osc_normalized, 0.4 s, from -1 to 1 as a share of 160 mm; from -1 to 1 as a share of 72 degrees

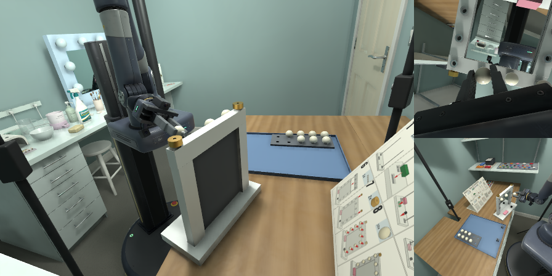R 441 -132 253, 95 -6 -32, -11 87 -49, 28. Base. Camera 843 -413 454, -66 62 -43, 72 68 -12

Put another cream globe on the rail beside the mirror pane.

[0.138, -0.040, 0.007, 0.000, -0.060, 0.018, 0.99, 0.000, 0.000, 0.000]
